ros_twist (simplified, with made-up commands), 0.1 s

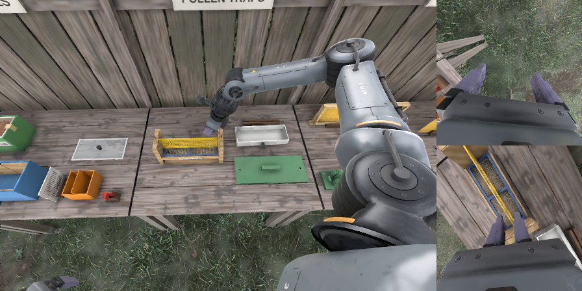R 481 -454 208, 35 7 -93, 18 -98 0, 22. L 546 262 173, 0 0 -100, 0 100 0, 94. Head -59 59. Camera 195 -58 889, 26 -44 -86, -86 -51 0

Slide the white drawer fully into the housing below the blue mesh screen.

right_twist: {linear: {x: -0.160, y: -0.119, z: -0.001}, angular: {x: 0.00, y: 0.04, z: -0.74}}
right_gripper: {position: 0.038}
left_twist: {linear: {x: 0.000, y: 0.000, z: 0.000}, angular: {x: 0.00, y: 0.00, z: 0.00}}
left_gripper: {position: 0.094}
head: {pan: 0.00, tilt: 0.00}
